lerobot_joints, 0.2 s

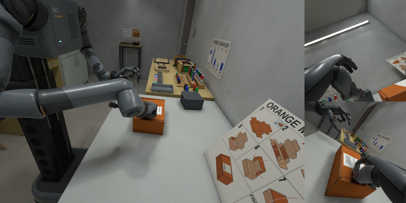R joints 6 46 -21 108 80 -51 -46, 510 -170 862, 13 25 -96, 43 86 28, 0, tips 35 77 94, 30 114 119, 6 40 65, -13 37 59. L joints -16 48 -51 130 78 49 -54, 423 92 953, 87 -33 -36, -40 -7 -91, 62, tips 17 -7 124, 27 -86 125, 6 -86 125, -13 -40 67. Torso joints 717. Base. Camera 518 -720 1249, 2 88 -47, 100 2 8
{"right_j1.pos": 5.7, "right_j2.pos": 45.6, "right_j3.pos": -21.0, "right_j4.pos": 108.4, "right_j5.pos": 79.6, "right_j6.pos": -51.4, "right_j7.pos": -45.9, "right_grip.pos": 0, "right_thumb_x.pos": 35.4, "right_thumb_y.pos": 77.4, "right_thumb_z.pos": 94.4, "right_index_x.pos": 29.9, "right_index_y.pos": 113.5, "right_index_z.pos": 119.3, "right_middle_x.pos": 5.6, "right_middle_y.pos": 40.2, "right_middle_z.pos": 64.9, "right_ring_x.pos": -13.0, "right_ring_y.pos": 37.5, "right_ring_z.pos": 59.4, "left_j1.pos": -15.6, "left_j2.pos": 47.8, "left_j3.pos": -50.5, "left_j4.pos": 130.2, "left_j5.pos": 77.8, "left_j6.pos": 49.1, "left_j7.pos": -54.0, "left_grip.pos": 65, "left_thumb_x.pos": 16.9, "left_thumb_y.pos": -7.1, "left_thumb_z.pos": 123.9, "left_index_x.pos": 27.1, "left_index_y.pos": -85.7, "left_index_z.pos": 124.7, "left_middle_x.pos": 5.6, "left_middle_y.pos": -86.4, "left_middle_z.pos": 124.8, "left_ring_x.pos": -13.1, "left_ring_y.pos": -40.3, "left_ring_z.pos": 66.9, "t1.pos": 716.6, "forward.pos": 0.0, "left.pos": 0.0, "turn_left.pos": 0.0}

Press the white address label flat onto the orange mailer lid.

{"right_j1.pos": 6.9, "right_j2.pos": 46.7, "right_j3.pos": -23.4, "right_j4.pos": 110.1, "right_j5.pos": 74.6, "right_j6.pos": -53.6, "right_j7.pos": -40.5, "right_grip.pos": 0, "right_thumb_x.pos": 35.4, "right_thumb_y.pos": 77.5, "right_thumb_z.pos": 94.2, "right_index_x.pos": 27.9, "right_index_y.pos": 94.5, "right_index_z.pos": 125.3, "right_middle_x.pos": 5.6, "right_middle_y.pos": 40.9, "right_middle_z.pos": 65.1, "right_ring_x.pos": -12.8, "right_ring_y.pos": 37.4, "right_ring_z.pos": 59.7, "left_j1.pos": -15.5, "left_j2.pos": 47.8, "left_j3.pos": -50.3, "left_j4.pos": 130.2, "left_j5.pos": 78.1, "left_j6.pos": 48.9, "left_j7.pos": -54.0, "left_grip.pos": 65, "left_thumb_x.pos": 17.0, "left_thumb_y.pos": -6.8, "left_thumb_z.pos": 123.7, "left_index_x.pos": 27.2, "left_index_y.pos": -85.7, "left_index_z.pos": 124.7, "left_middle_x.pos": 5.6, "left_middle_y.pos": -86.6, "left_middle_z.pos": 124.8, "left_ring_x.pos": -13.3, "left_ring_y.pos": -40.2, "left_ring_z.pos": 67.0, "t1.pos": 715.6, "forward.pos": -0.1, "left.pos": 0.0, "turn_left.pos": 0.0}
